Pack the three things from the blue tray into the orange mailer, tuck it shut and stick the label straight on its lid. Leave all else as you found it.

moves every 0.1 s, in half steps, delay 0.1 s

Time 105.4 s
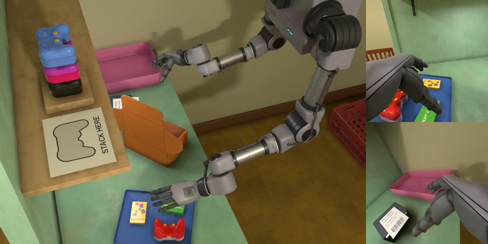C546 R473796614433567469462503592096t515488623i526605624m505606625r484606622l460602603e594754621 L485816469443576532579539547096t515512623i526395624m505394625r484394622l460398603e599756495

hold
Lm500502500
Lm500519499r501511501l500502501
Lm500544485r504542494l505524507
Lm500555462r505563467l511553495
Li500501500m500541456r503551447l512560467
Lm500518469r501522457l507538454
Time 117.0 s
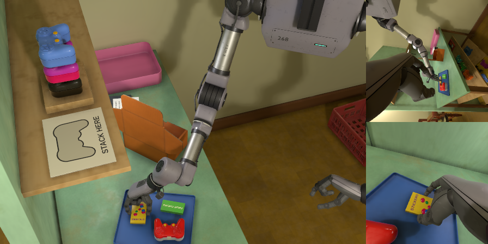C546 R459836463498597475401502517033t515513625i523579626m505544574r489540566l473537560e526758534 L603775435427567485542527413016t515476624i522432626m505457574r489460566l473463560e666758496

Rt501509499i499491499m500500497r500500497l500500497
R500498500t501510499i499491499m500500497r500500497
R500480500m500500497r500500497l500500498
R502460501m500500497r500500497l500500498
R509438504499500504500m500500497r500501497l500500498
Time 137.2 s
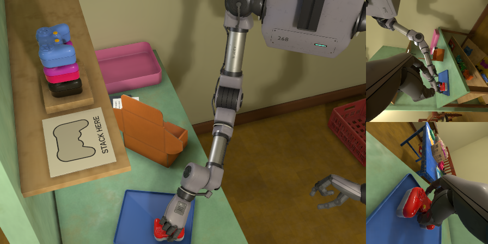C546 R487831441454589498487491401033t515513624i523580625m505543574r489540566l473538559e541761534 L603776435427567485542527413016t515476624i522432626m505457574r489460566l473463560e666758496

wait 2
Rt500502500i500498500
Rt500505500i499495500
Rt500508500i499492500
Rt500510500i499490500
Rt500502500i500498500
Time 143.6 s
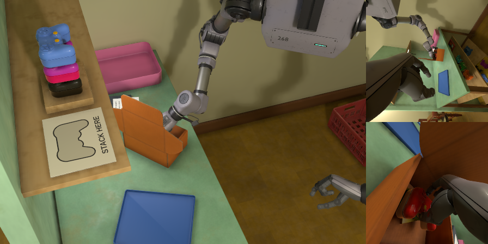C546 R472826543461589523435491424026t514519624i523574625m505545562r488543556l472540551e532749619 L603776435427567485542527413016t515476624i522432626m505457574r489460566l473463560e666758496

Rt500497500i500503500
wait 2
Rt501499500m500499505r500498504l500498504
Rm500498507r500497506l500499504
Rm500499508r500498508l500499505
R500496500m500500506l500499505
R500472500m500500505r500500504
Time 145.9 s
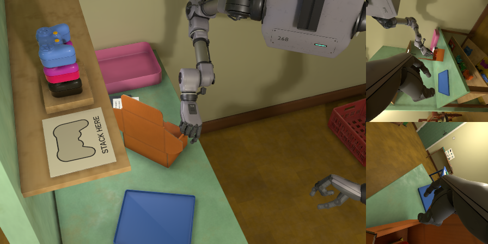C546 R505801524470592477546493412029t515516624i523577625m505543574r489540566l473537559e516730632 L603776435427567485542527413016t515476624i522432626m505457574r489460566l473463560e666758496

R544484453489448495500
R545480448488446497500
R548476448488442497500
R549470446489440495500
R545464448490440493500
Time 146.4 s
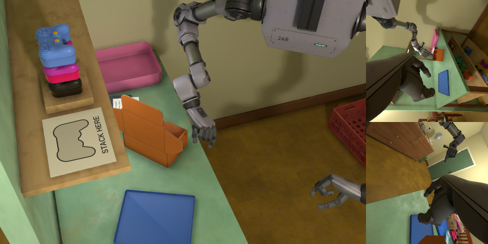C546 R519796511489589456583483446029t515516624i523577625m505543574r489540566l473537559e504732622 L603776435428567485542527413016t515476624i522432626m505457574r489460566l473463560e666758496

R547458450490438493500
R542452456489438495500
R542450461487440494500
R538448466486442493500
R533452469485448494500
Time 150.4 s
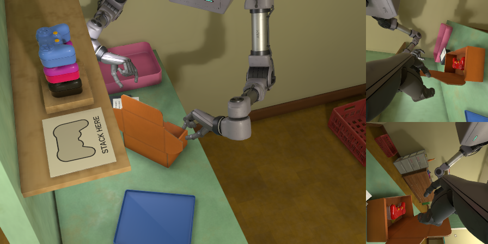C546 R446775573532576444595475520029t515516624i523577625m505543574r489540566l473537559e420752670 L502776507426567494531527409016t515476624i522432626m505457574r489460566l473463560e573758559

R495502497 L500502500
R472506481t500503500i500497500 L500510500
R445512460t500505500i500495500 L500518500
R422518444500502500500 L501524498
R415522437500504500500t500504500i500496500 L501528498500502500500
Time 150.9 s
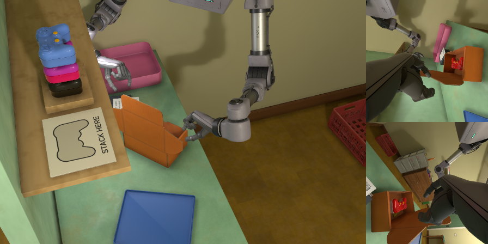C546 R438777567533576444595475520024t515519624i523573625m505543574r489540566l473537559e419752665 L502778507426567494531527409016t515476624i522432626m505457574r489460566l473463560e573758560

R432526444499506502500t500503500i500496500 L499526502
R458528455t500503500 L496520502
R483520476i500497500r500500499
R493508493t500509499i499491498m500500498r500501498l500500498 L500504500
R497502501t500501500i500500501m500500501r500501500l500500501 L500500500
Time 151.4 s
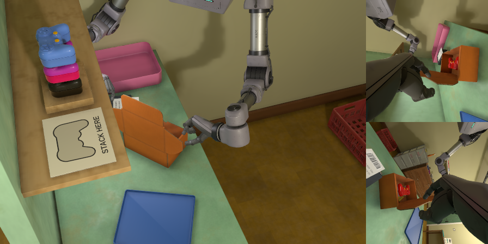C546 R425782555531576443595475518017t515524624i522568625m505543574r489540566l473537559e419755649 L502783507426567495531527409016t515476624i522432626m505457574r489460566l473463560e571759560

Ri500502500m500500501r500500501l500500501
R503502499m500500501 L499502502
R506514492i500502500 L491512503
R509528487 L481524506
R514534483 L474532509500498500500
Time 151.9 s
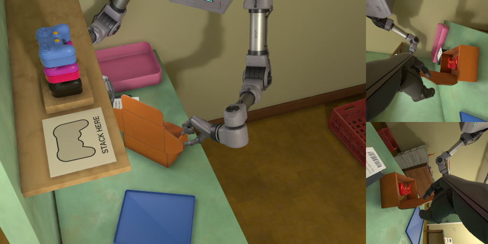C546 R425785555531576443595475518016t515524624i522568625m505543574r489540566l473537560e420756648 L501785508426567495530527409016t515476624i522432626m505457574r489460566l473463560e570759561

R516534484 L474534514
R516528487 L479528512
R514522490 L483520510
R508512496 L491510506
R503504499
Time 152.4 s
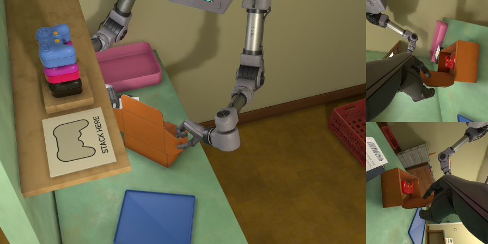C546 R429792551531576443595475518016t515524624i522569626m505543574r489540566l473537560e427760643 L495792511426567494531527409016t515476624i522432626m505457574r489460566l473463560e564761564

hold
R500500500
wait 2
Rt500503500i500496500 Lt500497500i500503500
Rt500504500i500495500 Lt500496500i499505500
Rt500504500i500495500 Lt500496500
Rt500504500i500495500 Lt500496500i499505500
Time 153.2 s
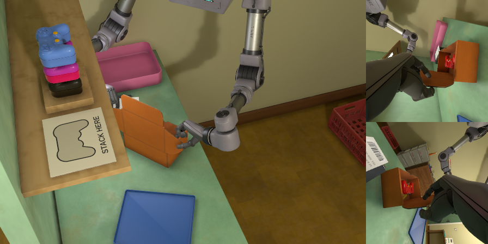C546 R429793551530576443595475518013t515527624i522566626m505543574r489540566l473537560e428760642 L495793511426567494531527409013t515474624i522434626m505457574r489460566l473463560e563761564

Rt500503500i500495500 Lt500497500i499505500
Rt500503500i500494500 Lt500497500i499505500
Rt500503500i500494500 Lt500496500i499506500
Rt500503500i500494500 Li499506500
Rt500504500i500494499 Lt500496500i499506500
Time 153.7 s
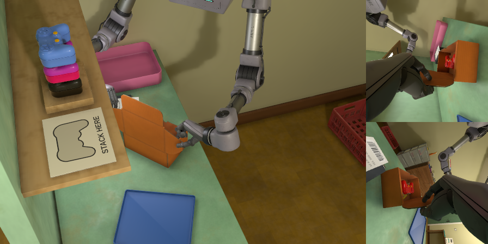C546 R429793551530576443595475518004t515531624i521558626m505543574r489540566l473537560e428760643 L495793511426567494531527409004t515469624i521442626m505457574r489460566l473463560e563761564

Rt500504500i500494499 Lt500501500
Rt500499500i500498499 Lt501495498i500506497m500500499r500500499l500500499
Rt500505498i499493497m500500499r500500499l500500499 Lt501489497i499511495m500500497r500500497l500500497
Rt501510496i499489495m500500497r500500497l500500497 Lt502484495i499513493
Rt502514496i499487495 Lt501487496i499511495m500500497r500500497l500500497
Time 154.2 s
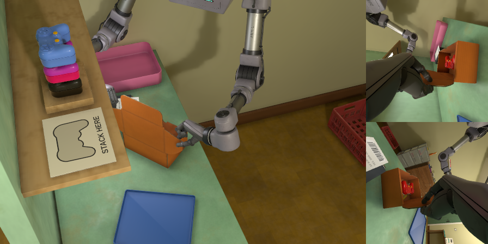C546 R429793551530576443595475518000t515533624i521553625m505543574r489540566l473537560e428760642 L495793511426567495531527409000t515466624i521448625m505457573r489460565l473462558e563761564

R502500504501504498500m500500497r500500497l500500497 L501500503501496498500i499511495m500500497r500500497l500500498
R508500510505514496500m500500497r500500497l500500498 L505500511504488498500t502490497m500500497l500500498
R516500516506522495500i499489495m500500497r500500497l500500498 L507500522509480497500m500500497r500500497l500500498
R522500520507526493500t502512496i499488495m500500497r500500497l500500498 L510500528512476496500m500500497l500499498
R524498519507528493500m500500497r500500497l500500498 L506498531512474496500m500500497r500499497l500499498
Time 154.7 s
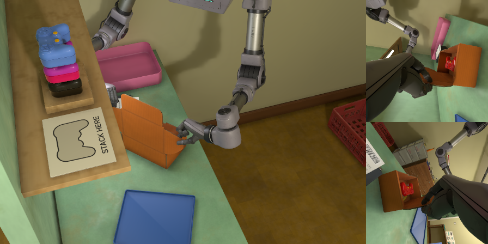C546 R431793553527577443596472508000t514537623i521550625m505544569r489540561l473537555e428760648 L496793513428569491539530413000t514463623i521449624m505456568r489460560l473462555e566763568

R524498514508530491500 L501498530512474496500
R528500512507530490500t504513496i499491496m500500497r500501497l500501498 L496498531512474496500t503489497i499509496m500500497r500499498l500499498
R530502509504528491500 L494500530514474497500
R532502507504530491500 L490500532513472499500t504488496i500506498m500499498r500499499
R535502505502530489500i499493496m500501498r500502499l500501499 L487502533512472501500
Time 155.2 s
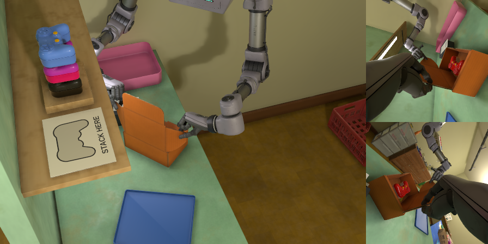C546 R437793557518580442592466481000t514536624i520547624m505544565r488541557l473538552e434761661 L497793520434573483559537428000t513464623i520452623m505456564r488459557l472461552e572766582

R538502504500530490500 L486502534511472502500
R536504500498530492500 L485502533508474506500
R536504498497532491500 L483504532509474508500
R537506496495532489500i499490496l500501499 L480504530509474508500
R534506492494530491500 L476506527509474508500
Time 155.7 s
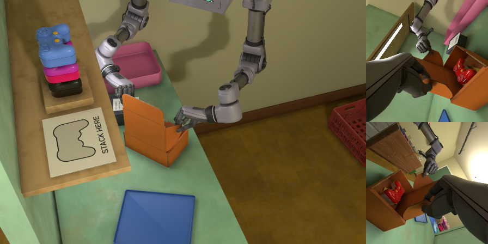C546 R446793558508579439580458457000t514538623i521550624m505545563r488543556l472539552e451763670 L494793528437573474573545449000t514463623i521451624m505456563r488458557l472461551e571768600

R534508489491528492500 L476506525507476512500
R531512494488524497500 L483510525501480513500t502491497i499509495r500499499l500499499
R528518505485518507500 L494516527492484512500
R523522513485512514500 L501520527486488510500
R519522515487508515500 L506522523483492510500
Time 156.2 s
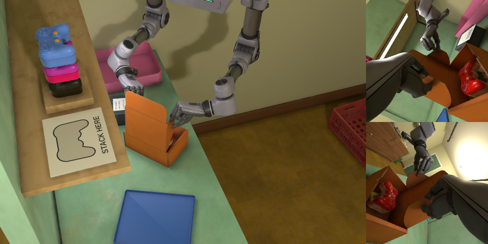C546 R453795557496572431566450444000t515538623i521551625m505545563r488543556l472540551e474763673 L489795534436568463577553465000t514462623i521450624m505456563r488457556l472460551e567766616

R514524515487506515500 L506522519482496509500
R515524513487504515500 L506522519483498508500
R514524512487502515500 L505522518484500509500
R512524511488502514500 L506524516484500509500
R509526511490502515500 L508524513484500506500
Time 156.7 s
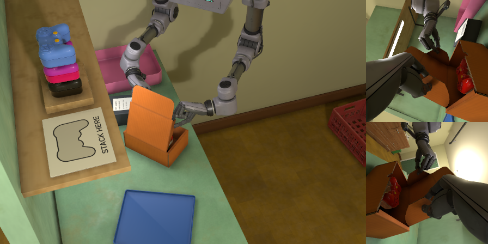C546 R457800561482562424570453446000t515539623i521551625m505545563r488543556l472540551e482759679 L491800539433555450574554460000t514462622i521449624m505456563r488457556l472460550e572764623

R509526511493502517500 L507524512485502504500
R507528512494500520500 L508524510484504501500
R507528512494498523500 L512526508481506499500
R503530514496498524500t503510497i499488495 L512528508481508496500
R504530512496498524500 L510528507481508496500t503493498i499509496m500499499
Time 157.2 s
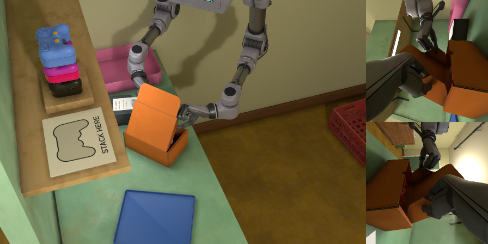C546 R458806564471552420576462448000t515539623i521551625m505545563r488543556l472540551e484757682 L494806542431545443572549451000t514462622i521449624m505456563r488457556l472460550e577764623

R502530511496500524500 L508526506482506495500t503497500i500504499
R502528508497502522500 L509524504483504496500t503499500i500502499m500500501r500500501l500500501
R501524506498502518500 L508522503485504497500t502499500i500503499r500501501
R502520504497502515500 L506518499488502497500m500501502r500501502l500501502
R501512503498502511500 L503512499492502497500t501497499
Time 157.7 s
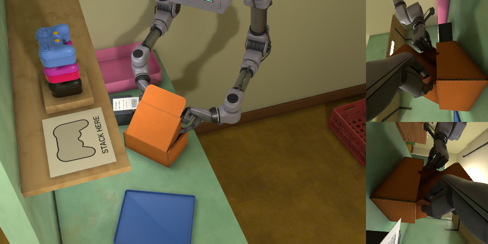C546 R458812567461542418582476448000t515538623i521550625m505545563r488543556l472540551e485756683 L496812543429538440571537440000t515463623i521449624m505455563r488457556l472460551e579764620

hold
L500500500500500500500m500500501
hold
hold
R500500500503498499500t501506498i499494498
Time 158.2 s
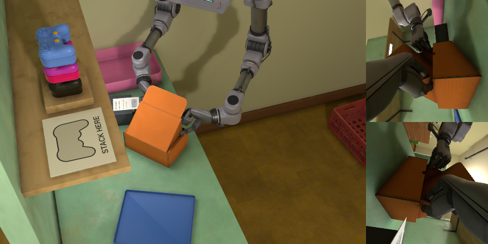C546 R458814567458539418583479448000t515537624i521550625m505545563r488543556l472540551e485756683 L497814543430536439571534438000t515464623i521449625m505456565r488458558l472461553e580764620

R500500500504498498500t501500500i500499500
R500500500504500498500t500499500i500501500
hold
Rt500499500i500501500
Ri500502500
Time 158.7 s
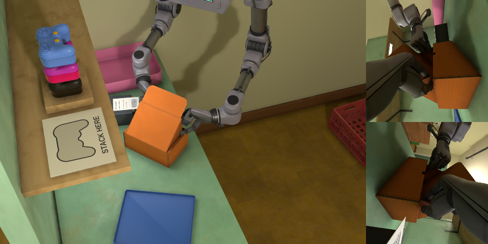C546 R458814567459542419583479448000t514535624i521551625m505545563r488543556l472540551e486756683 L497814543430536439571534438000t515464623i521449625m505456565r488458558l472461553e580764620

Rt501496500i501505500m500500501 Lt501496499
R502500501t501491500i501512500m500499505r500498505l500499504
R508494513497500501500t501486500i501515501m500500506r500497506l501497505
R514486529496500502500t500485500i501515501m500500506r500497507l501498506 Lt501497499
R522480546t500488500i501513500m500500506r500499505l500499505
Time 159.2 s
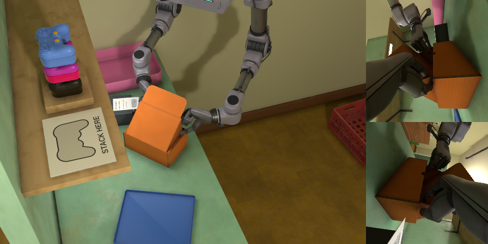C546 R459813568459541418583479448011t515526624i522562625m505544567r489541560l473539554e486756684 L497814543430536439571534438000t515463623i521449625m505456565r488458558l472461553e580764620

R522474556500502500500t500490500i501512500m500499505r500500504
R500478556509506494500t500491500i501511500l500500502
R472488551517512490500t500490500i501511500
R453496540524512490500t500489500i501511500 Lt501496499
R448500530526508491500t500489500i501511500 Lt501494499i500505499m500500499
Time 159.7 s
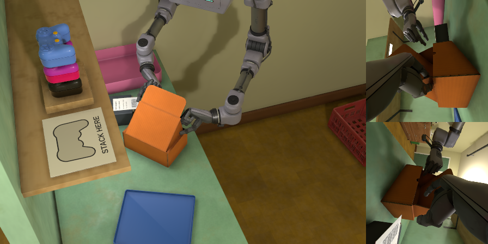C546 R460808582457547423580480443038t515509624i524581626m505543574r489540566l473538559e489747696 L497814543429536439571534438000t515463623i521449625m505456565r488458558l472461553e580764620

R450498517527506492500t500489500i501511500 Lt501493499i499506498m500500498r500499499l500499499
R449498504529506493500t500490500i501510500 Lt501495499i499505498
R450496488533506491500t500494500 Lt502494498i500506497m500499499r500499498
R452492474533508487500t500499500 Lt502492497i499507496l500500499
R451486459535514480500t500502500 Lt502497499i500503499
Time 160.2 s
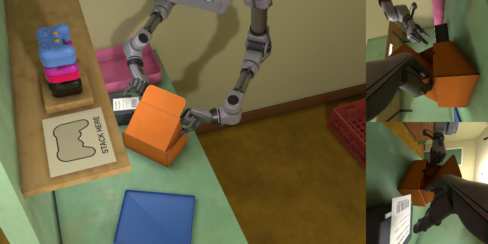C546 R446809586458569440575489435063t515492624i525598626m505543574r489540566l473538559e485749695 L497814543430536439571534438000t514463623i521450625m505455563r488457557l472460552e580764620

R452484450536520476500 Lt501498499i500502499r500501501
R458478445538526470500 Lm500501501l500500501
R466476440537530464500 Lt502496499i500505498
R475478434536532462500 Lt502497499i500503499
R486484432535530459500
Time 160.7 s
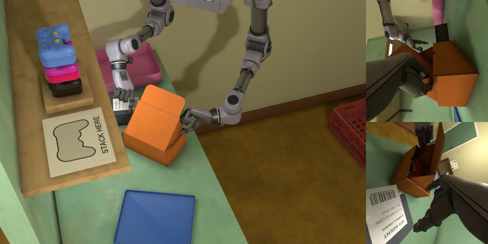C546 R435805574471592474559496420061t515494624i525598626m505543574r489540566l473538559e476763671 L497814543430536439571534438000t514463623i521449624m505456564r488458557l472460552e580764620

R496490432537528457500 Lr500500501
R500496432538526458500 Lt501497500
R508502432539524457500 Lm500500501
R514506434539522457500
R516510438541518458500 Li500504499l500501501
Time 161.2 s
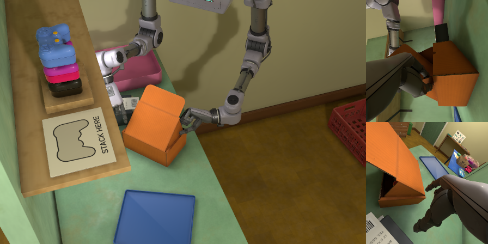C546 R436803557507599512538508408061t515494624i525598626m505543574r489540566l473538559e464768639 L497814543430536439571534439000t514463623i521449625m505456564r488458558l472460552e580764620

R519514440543518459500 Lt501496499
R522514443542520461500
R526516448542520461500 Lt502495498i500505498
R527516453542522461500 Lt502496499
R529514454542524463500
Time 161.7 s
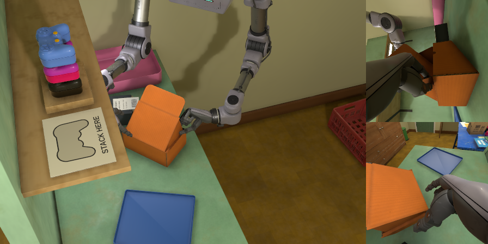C546 R443806543547577543529532410061t515494624i525598626m505543574r489540566l473538559e453761612 L497814543430536439571534439000t514462623i521449625m505456565r488458558l473461553e580764620

R528512459540526467500
R528510466536526472500 Lt502495499
R524512475530524477500 Lt501494498i499506498m500500499l500499499
R521510483523522484500 Lr500500499
R513506492513514492500 Lt502496499i500504499
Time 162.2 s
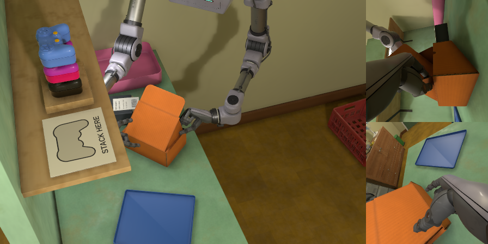C546 R451807533576541550523555420061t515494624i525598626m505543574r489540566l473538559e445750596 L497814543430536439571534438000t514462623i521449625m505456565r488458558l472461553e580764620

Lt502496499
Li500505498m500500501r500500501
R500502500
Lt502494498i500506497
Lt502496499i500504499
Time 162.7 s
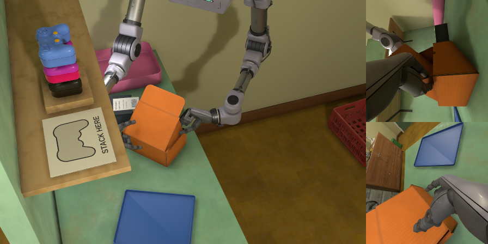C546 R453808532580536548520559422061t515494624i525598626m505543574r489540566l473538559e445749595 L497814543430536439571534438000t514462623i521449625m505456565r488458558l472460552e580764620

R501502503
R504514515500498500500 Li500505498l500501501
R510526528 Lt501494498i499506497
R515528532503498499500 Lt501496499i499505498
R516524526 Li500504499
R511514512501500498500 Lt502496499
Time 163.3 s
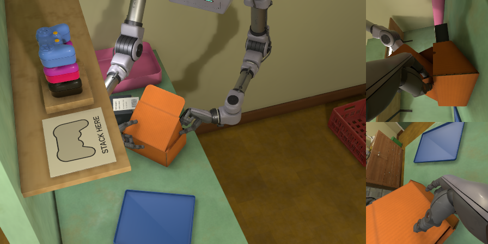C546 R455812537580535549521560423061t515494624i525598626m505543574r489540566l473538559e447752598 L497814543430536439571534438000t514462623i521449625m505456565r488458558l473461553e580764620

Lt502495499i500505498
hold
hold
L500502500499500502500t501496499i499504499
L498502499496498502500t501499500i500502500
